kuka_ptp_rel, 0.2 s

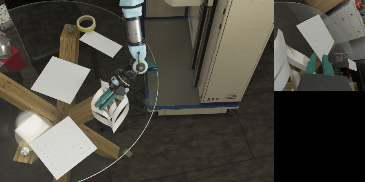R joints 47 54 30 103 -133 51 82, 755 -528 862, 48 -70 -53, -22 -68 70, 13. Torso joints 636. Camera 1550 -396 2256, -53 2 -85, 4 100 0

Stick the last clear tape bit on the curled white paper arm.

PTP_REL {A1 -0.12, A2 1.83, A3 -0.40, A4 -0.40, A5 -1.66, A6 0.76, A7 1.27}
